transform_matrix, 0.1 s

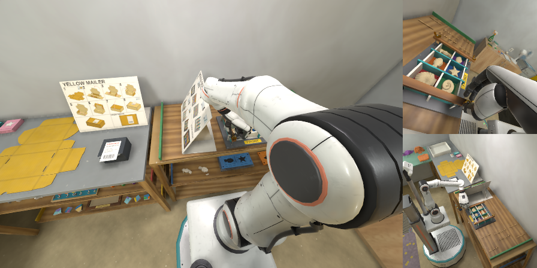R 433 -101 115, -1 2 -100, -21 -98 -2, 14, tips 20 48 177, 33 84 178, 8 83 178, -14 57 94, -30 55 85. Base. Camera 16 144 652, 64 -10 -76, -16 -99 0
matrix: 0.978 -0.207 -0.007 0.433 -0.207 -0.978 0.024 -0.101 -0.012 -0.022 -1.000 0.115; gripper: 0.014; thumb: 0.020 0.048 0.177; index: 0.033 0.084 0.178; middle: 0.008 0.083 0.178; ring: -0.014 0.057 0.094; little: -0.030 0.055 0.085
base: 0.000 0.000 0.000

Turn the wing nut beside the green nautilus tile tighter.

matrix: 0.870 -0.492 -0.030 0.433 -0.492 -0.870 -0.011 -0.103 -0.021 0.024 -0.999 0.114; gripper: 0.002; thumb: 0.021 0.049 0.177; index: 0.033 0.083 0.178; ring: -0.014 0.058 0.093; little: -0.030 0.055 0.084
